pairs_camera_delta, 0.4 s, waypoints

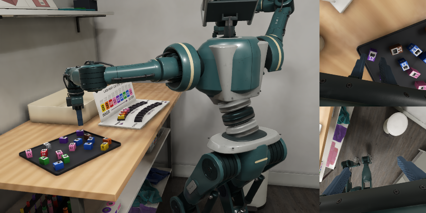R 356 -326 1625, 4 96 29, 89 -17 43, 110. L -348 65 1282, 5 95 30, 27 28 -92, 31. Base. Camera 1314, -4 -96 -29

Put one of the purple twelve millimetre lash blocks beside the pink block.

R: position x=+0 y=+0 z=+0 | L: position x=-7 y=+8 z=+0 rotation rx=+0.1 ry=+3.9 rz=+1.6 | base forward=+0 left=+0 turn_left=+0.0
